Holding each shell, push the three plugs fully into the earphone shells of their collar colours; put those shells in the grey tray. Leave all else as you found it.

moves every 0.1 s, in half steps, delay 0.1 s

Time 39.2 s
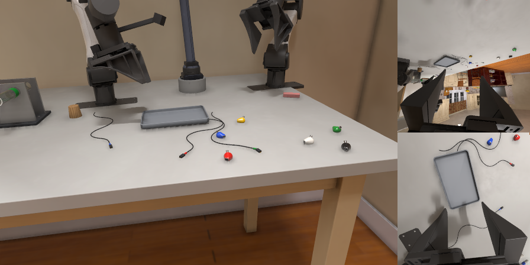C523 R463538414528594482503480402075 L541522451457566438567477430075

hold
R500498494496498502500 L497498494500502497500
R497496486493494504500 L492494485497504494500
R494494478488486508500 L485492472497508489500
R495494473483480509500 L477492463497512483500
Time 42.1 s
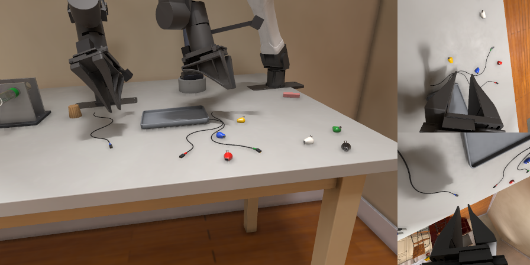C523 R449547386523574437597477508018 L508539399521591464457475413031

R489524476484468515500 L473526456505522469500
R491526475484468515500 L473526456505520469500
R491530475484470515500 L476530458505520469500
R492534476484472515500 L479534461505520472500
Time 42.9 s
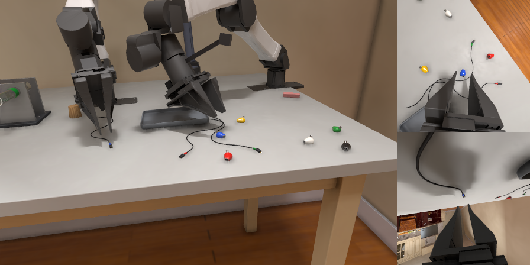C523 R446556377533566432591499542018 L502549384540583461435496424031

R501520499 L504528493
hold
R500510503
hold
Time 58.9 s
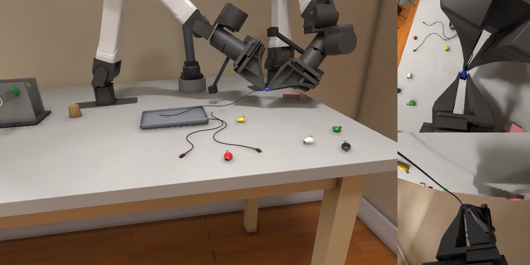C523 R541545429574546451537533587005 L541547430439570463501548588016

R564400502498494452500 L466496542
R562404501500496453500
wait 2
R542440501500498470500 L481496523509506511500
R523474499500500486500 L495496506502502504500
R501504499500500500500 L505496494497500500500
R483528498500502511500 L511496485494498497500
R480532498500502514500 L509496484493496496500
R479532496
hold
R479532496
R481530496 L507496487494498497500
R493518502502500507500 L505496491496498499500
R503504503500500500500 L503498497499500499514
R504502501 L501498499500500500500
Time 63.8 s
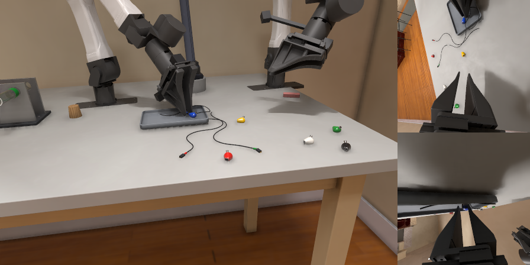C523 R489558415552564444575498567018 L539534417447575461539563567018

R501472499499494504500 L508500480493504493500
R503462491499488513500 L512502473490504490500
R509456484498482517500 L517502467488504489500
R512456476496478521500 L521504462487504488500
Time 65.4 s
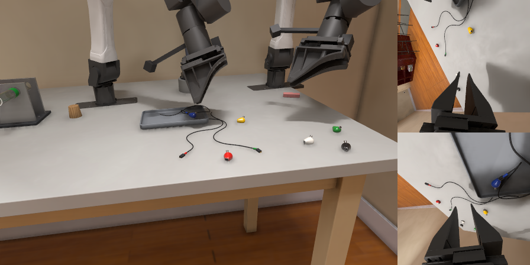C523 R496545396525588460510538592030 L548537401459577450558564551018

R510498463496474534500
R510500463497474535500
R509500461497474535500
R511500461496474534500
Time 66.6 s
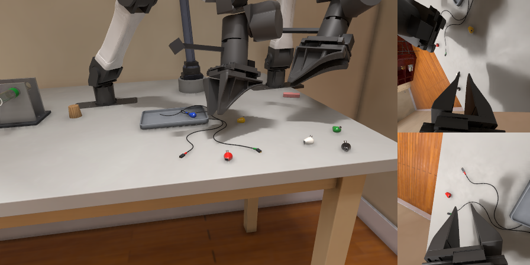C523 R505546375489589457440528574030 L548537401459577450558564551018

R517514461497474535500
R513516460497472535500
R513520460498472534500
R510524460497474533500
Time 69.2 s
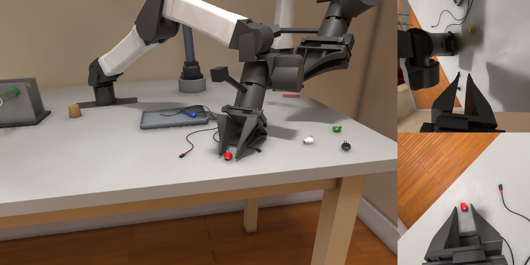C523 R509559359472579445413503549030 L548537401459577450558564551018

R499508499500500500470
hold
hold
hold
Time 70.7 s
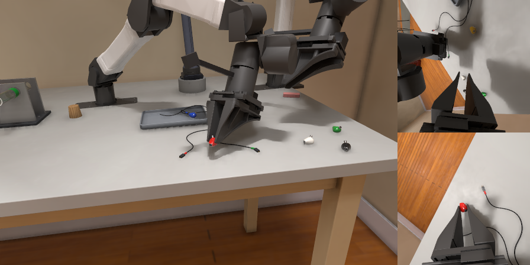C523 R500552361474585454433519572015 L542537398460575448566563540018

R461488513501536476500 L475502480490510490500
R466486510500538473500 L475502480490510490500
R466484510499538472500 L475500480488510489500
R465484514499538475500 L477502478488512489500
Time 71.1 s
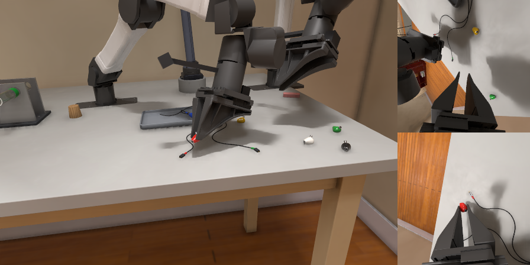C523 R492552364476589461456525586015 L538537395461575446572561532018

R468486517501536476500 L477502478488512489500
R471488517501538476500 L478502477490510490500
R471490519499538477500 L477500478488510492500
R471490519499538477500 L477500478487510491500
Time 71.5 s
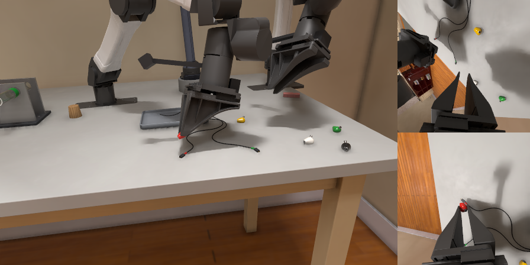C523 R486551367479592468482528594015 L533538393461574445578558524018

R470492521501538479500 L474500478488512489500
R472490521502538477500 L474502478490512490500
R475492521501538479500 L475502477490510490500
R478492521501538479500 L474502478488510489500
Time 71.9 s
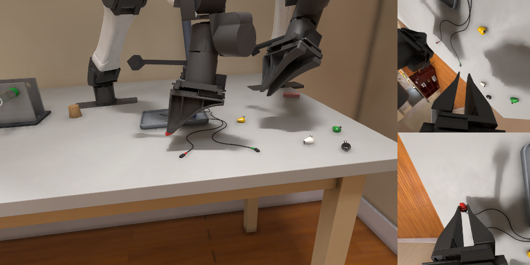C523 R480551371483595474508527596015 L529539390461573443582555515018

R478494523501540479500 L474500478487510491500
R480492525501540479500 L474502478488510492500
R481492523502540480500 L477502478490510490500
R482492522502538480500 L474502478490512490500
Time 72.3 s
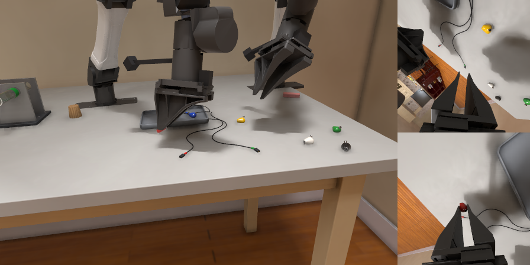C523 R476552376488597480536523591015 L524539388462571441586551506018

R485494522502538483500 L474500478487512491500
R485492525502540483500 L474502478487510491500
R487492523504540481500 L474502478490510490500
R488492524504540481500 L472502477490510490500
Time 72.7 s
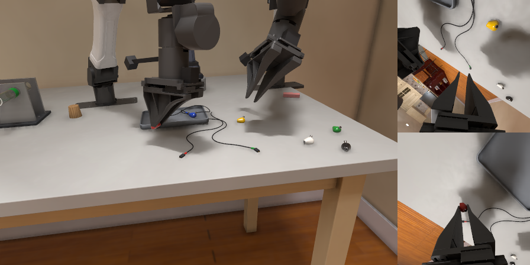C523 R472552380492599486559516579015 L520540385462570440589546497018

R489492523502540483500 L471502478488510492500
R491492524504540484500 L472504480488510492500
R491492524504540484500 L472504480490510490500
R492492523505540483500 L472502477488510489500
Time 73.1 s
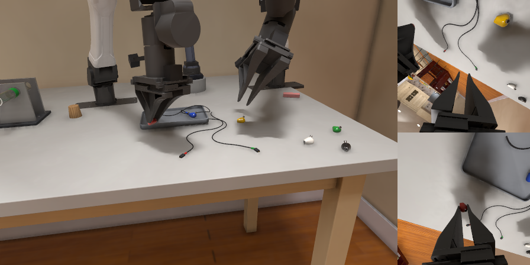C523 R470552385498600491579507561015 L515540383461569439590541489018

R492492523505540483500 L472502477488510489500
R494494521504538484500 L474504478490510490500
R495494523505538486500 L472504480488510492500
R498492523507540484500 L472504480488510492500
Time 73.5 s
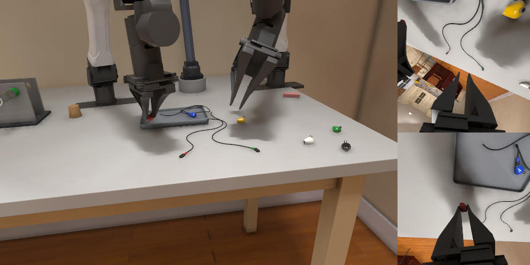C523 R468552390505600495592498539015 L510541380461568437592535481018

R496492521507542484500 L471506478487510491500
R496492521508540486500 L471508478488510489500
R498492520508540486500 L471508478490510490500
R501490520508540486500 L471506478490510490500
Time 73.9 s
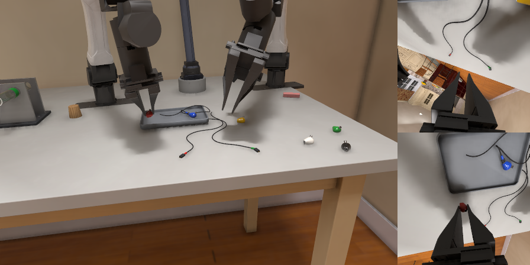C523 R467551394511599499598489514015 L506542377461566436592528473018

R501490520507540487500 L471506478488510492500
R499492518508538488500 L471506478488510492500
R498494517509538487500 L471508478490510490500
R499494516509540487500 L472508480488510489500
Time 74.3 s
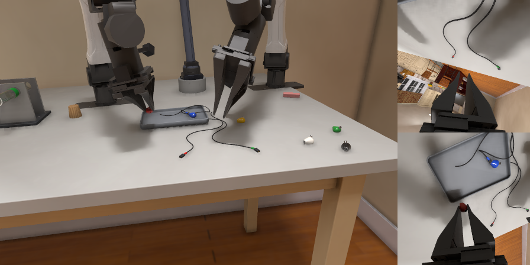C523 R466550398518598502598483487015 L501543375460564435591522465018

R501492517509540487500 L472508480488510489500
R501490517509540487500 L472510480490510490500
R500490514511538485500 L471510478488510492500
R500492514512538487500 L471512478488510492500
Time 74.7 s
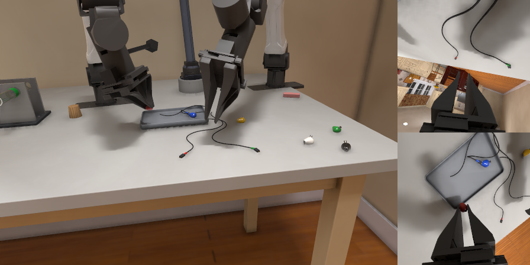C523 R466550402525597504589478461015 L496545372460563434590514458018

R499494513512538487500 L471512478490510490500
R499494513511538488500 L471514478490510490500
R499492510511538488500 L471514478490510490500
R500492511514538488500 L471518478490510490500
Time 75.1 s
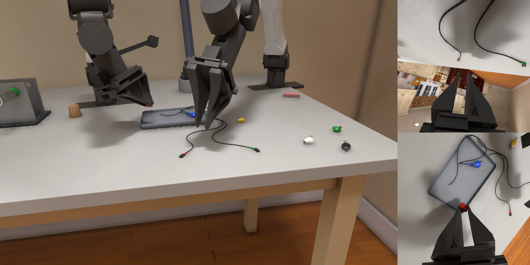C523 R465549404533594505575477438015 L492547369459561433587506452018

R500494511515538487500 L468520478488510492500
R500494511514536488500 L470522480488510492500
R500494508512534490500 L472522480491508492500
R500494506510528490500 L478522480493506493500
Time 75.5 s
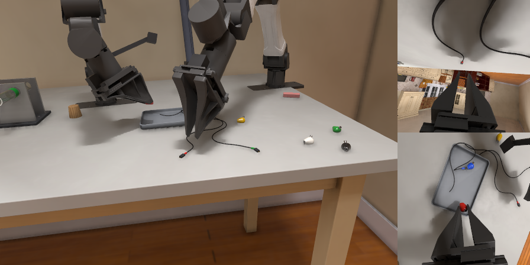C523 R465549407540592506557481420015 L487550366457560432584499446018

R500496503508522491500 L482520484
R501496501505514494500 L488518489
R501496501501510496500 L490514490497502497500
hold
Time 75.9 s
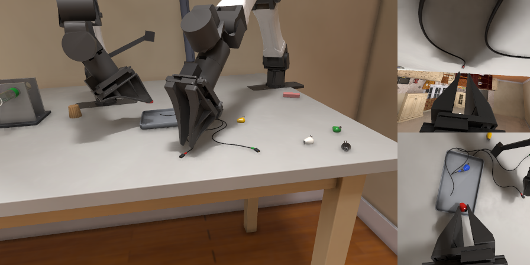C523 R465548407544590507546484413015 L485553364457559432583496445018

hold
R501496499500502497500
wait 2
L491516495
L490528493499498499500
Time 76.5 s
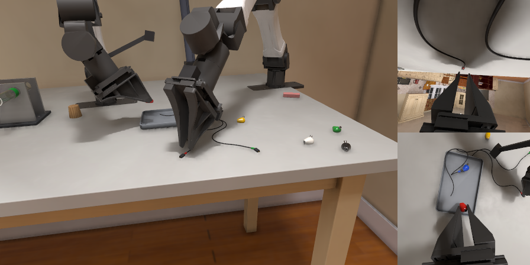C523 R465548408544590506545484412015 L484554364457559432583496444018

L490528493
L493520496499498501500
L494512495
hold
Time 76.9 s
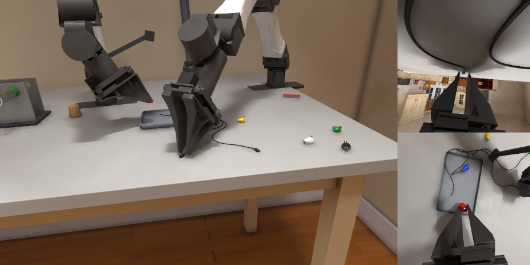C523 R465548408544590506545484412015 L483555363457558431583496445018

hold
hold
L497522503504500498500
L497526506506502500500
hold
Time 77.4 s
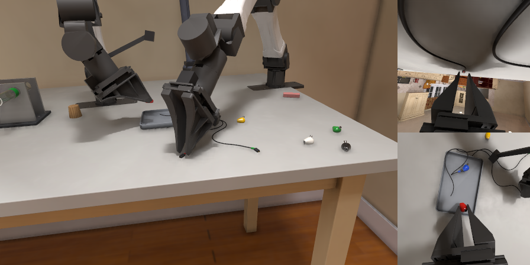C523 R465548408544590506545484412015 L483556363457558431583496444018

L493520507
hold
hold
L497520506504502501482
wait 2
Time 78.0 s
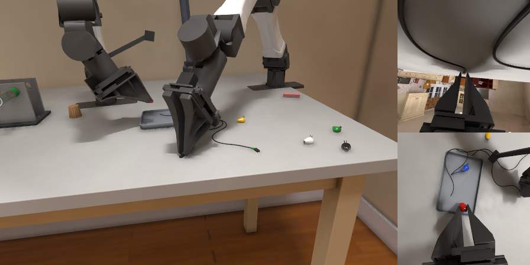C523 R465548408544590506545484412015 L483556363456558431583496444005

L497522506504500498500
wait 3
R503496494500498497500 L505494515501500499500
R503496491501492499500 L507466528498502496500
R502496486501486499500 L502446551493504496500
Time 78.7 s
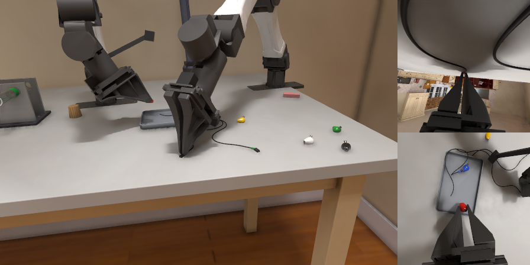C523 R465548407544590507547484413015 L483555365457559432583495444005

R504496481501484499500 L488432566484508499500
R504496479503482497500 L479432581480512501500
R502494477503478497500 L476440593477514501500
R504496479501476499500 L478454603476514499500
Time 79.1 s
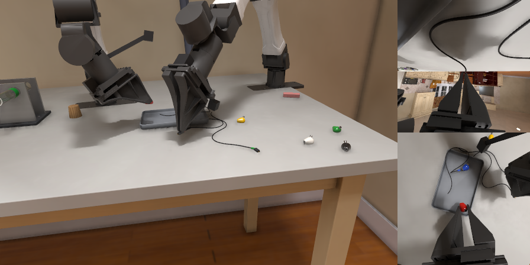C523 R465548404543590513557485419015 L480547380453554430578489439005

R505496483500476500500 L480468610477514498500
R504500484501478501500 L481478605479512499500
R505502486503478503500 L482486595482512499500
R507504490503482503500 L477496569484510499500
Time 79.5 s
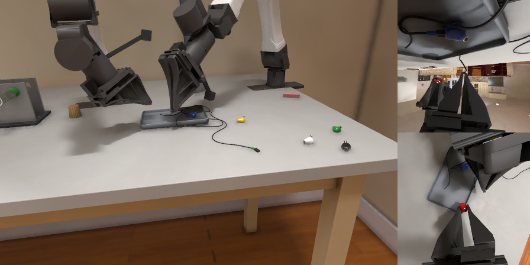C523 R466548401540590520568485428015 L475544401447546429572480434005

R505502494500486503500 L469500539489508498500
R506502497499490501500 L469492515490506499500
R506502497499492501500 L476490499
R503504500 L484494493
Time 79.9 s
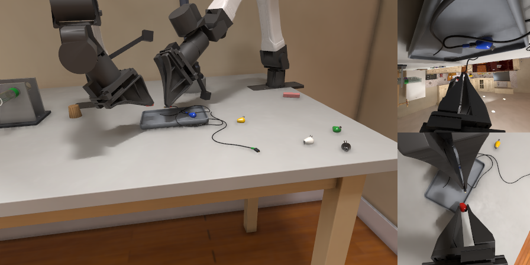C523 R467548400539590522573485433015 L471544406445543429569476432005

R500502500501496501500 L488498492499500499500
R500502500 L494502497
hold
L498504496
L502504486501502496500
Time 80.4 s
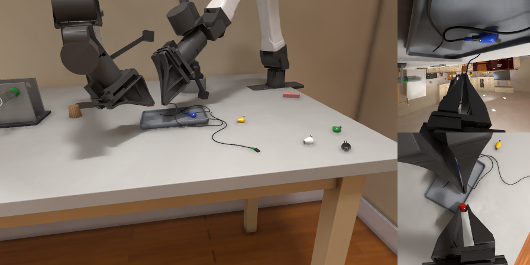C523 R467548400538590522573485433015 L470543405444542429569476432005

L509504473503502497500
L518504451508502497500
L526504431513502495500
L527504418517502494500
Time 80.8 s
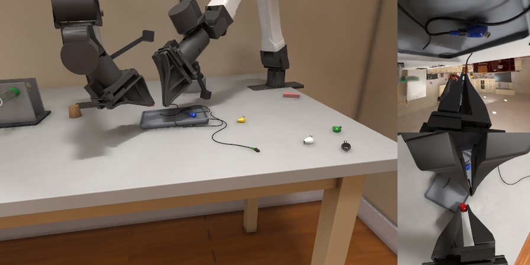C523 R467548400538590522573485433015 L473542397444546431568479430005

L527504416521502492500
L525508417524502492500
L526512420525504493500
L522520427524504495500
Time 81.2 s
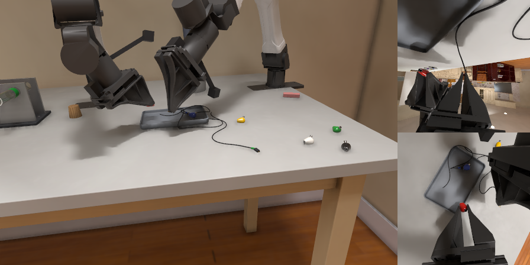C523 R467548400538590522573485433015 L478542381444556439567487427005

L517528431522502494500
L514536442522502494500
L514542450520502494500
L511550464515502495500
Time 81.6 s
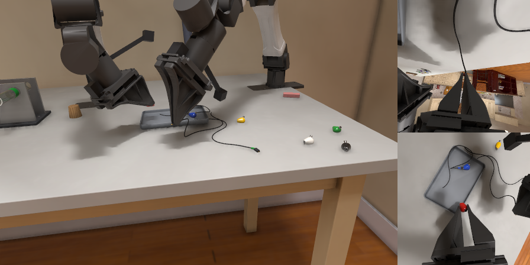C523 R467548400538590522573485433015 L480546370445565448565495425005

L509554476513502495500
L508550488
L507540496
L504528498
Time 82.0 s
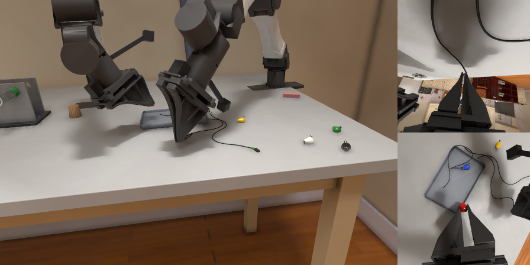C523 R467548400538590522573485433015 L481553366446568451565497424005

hold
hold
L506534500503500497500
L506542497504498496500
L506544497
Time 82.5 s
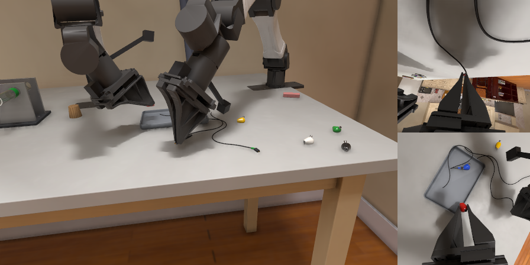C523 R467548400538590522573485433015 L481554366446568450565497424005

L507536496503498494513
hold
L505518491
hold
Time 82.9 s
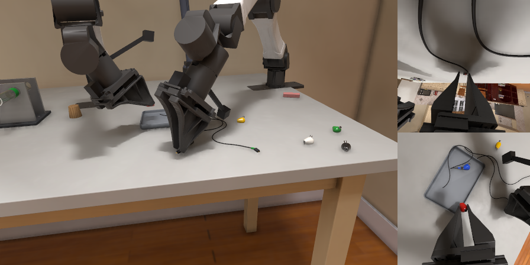C523 R467548400538590522573485433015 L481557367447569451565497424018

hold
hold
L504518493500498497500
hold
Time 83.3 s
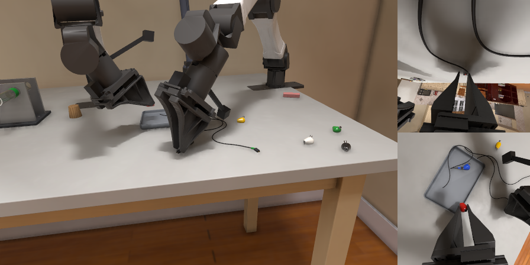C523 R467548400538590522573485433015 L481557366447569451565497424018

hold
hold
hold
hold
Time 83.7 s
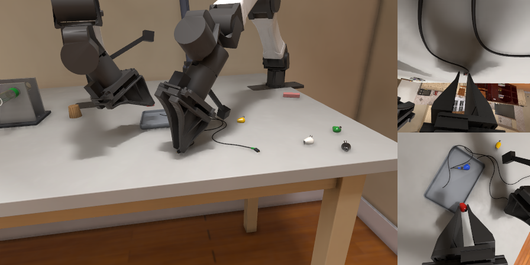C523 R467548400538590522573485433015 L481557366447569451565497424018

hold
hold
hold
hold
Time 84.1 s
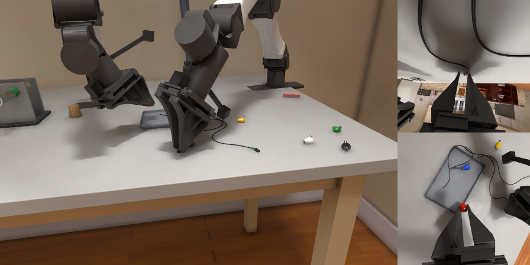C523 R467548400538590522573485433015 L481557366447569451565497424018

hold
hold
hold
hold
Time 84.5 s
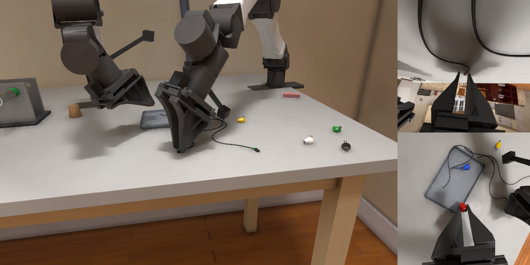C523 R467548400538590522573485433015 L481557366447569451565497424018

hold
hold
hold
hold
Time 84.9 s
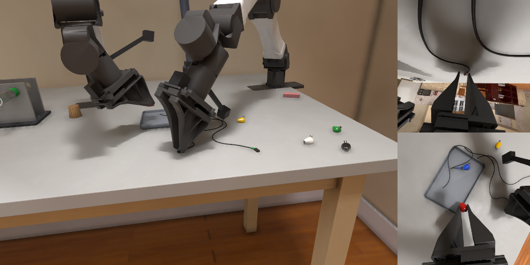C523 R467548400538590522573485433015 L481557366447569451565497424018

hold
hold
L504500496496504504500
L503484500493508510500
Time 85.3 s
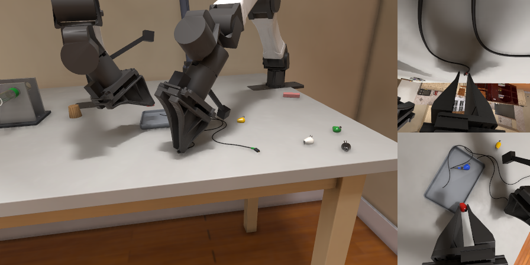C523 R467548400538590522573485433015 L481557366447569451565497424018

L507484504493510513500
L510484507495510512500
L509484505495508509500
L509486505
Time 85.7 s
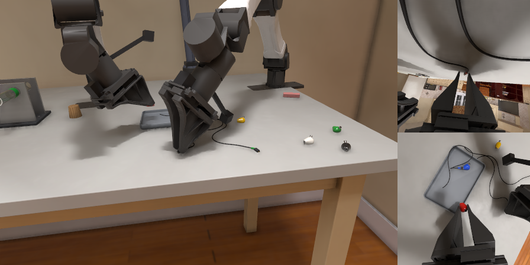C523 R467548400538590522573485433015 L481556366438563452561499421018

L507486504497502503500
L506486503497502503500
hold
hold
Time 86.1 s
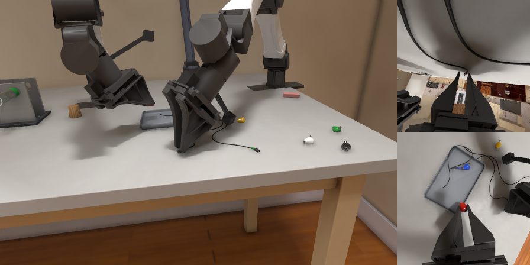C523 R467548400538590522573485433015 L482556367437561452560499420018

L506492503500502500500
L507498504501504499500
hold
hold
L506496503503500500482
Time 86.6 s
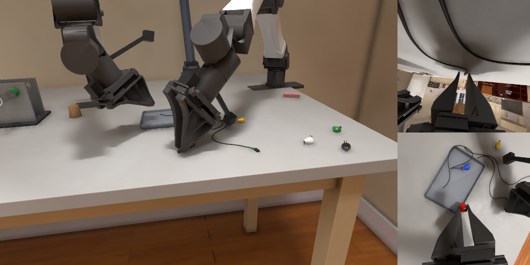C523 R467548400538590522573485433015 L482556367437562453559499419018

hold
hold
hold
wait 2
L503478511494502497500
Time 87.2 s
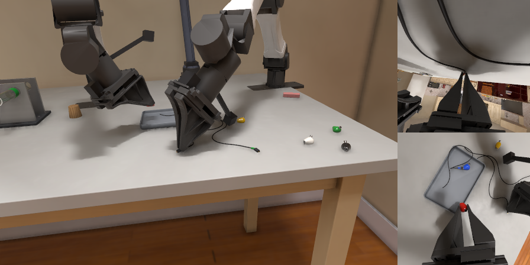C523 R467548400538590522573485433015 L482557367437562453559499419006

L502462518488502495500
L501454531478500491500
L489452544471502490500
L478452559464506486500
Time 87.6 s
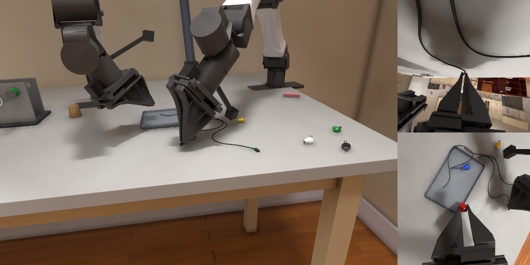C523 R467548400538590522573485433015 L482552373441561448558488420006

L478454564460506484500
L484456567458502486500
R501502501 L490460570458500486500
R504496507499504501500 L493462572457500487500
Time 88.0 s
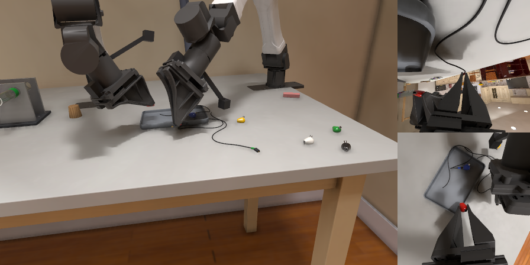C523 R467548400538590522573485433015 L478547386446553435553462424006

R513488515497510503500 L496464581457500487500
R522480529496518502500 L505462589457498490500
R528476537496520502500 L512460593459496492500
R527480536497520500500 L519460591460494493500
